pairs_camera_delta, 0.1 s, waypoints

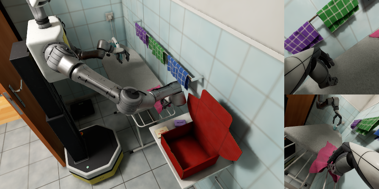R 151 66 1262, -2 57 82, -39 -76 52, 0, tips 18 48 132, 25 61 135, 6 60 135, -11 56 132. L -151 -287 1533, 25 63 74, -89 45 -9, 39, tips 14 -23 134, 25 -78 135, 6 -79 135, -11 -79 131. Base. Camera 999, -6 -71 -70

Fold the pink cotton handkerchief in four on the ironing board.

R: position x=-3 y=-8 z=-1 grip=+1 thumb thumb_x=+1 thumb_y=+14 thumb_z=-6 index index_x=-2 index_y=-11 index_z=-4 middle middle_x=+0 middle_y=-5 middle_z=-2 ring ring_x=+0 ring_y=+1 ring_z=+0 | L: position x=+0 y=+0 z=+0 rotation rx=-0.1 ry=-0.4 rz=+0.1 grip=-1 thumb thumb_x=+0 thumb_y=+0 thumb_z=+0 index index_x=+0 index_y=+0 index_z=+0 middle middle_x=+0 middle_y=+1 middle_z=+0 ring ring_x=+0 ring_y=+0 ring_z=+0 | base forward=+0 left=+1 turn_left=+0.0
